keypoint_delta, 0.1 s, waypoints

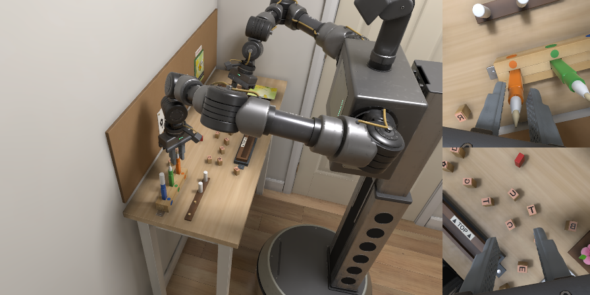R 75 769 1157, -29 93 -24, -64 0 77, 40. L -127 817 858, 0 100 0, -71 -1 -71, 25. Base. Camera 923, 2 66 75, 100 -3 0

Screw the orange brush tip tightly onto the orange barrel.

R499500500502500500501500499 L499500501520500506483500493 B500500500
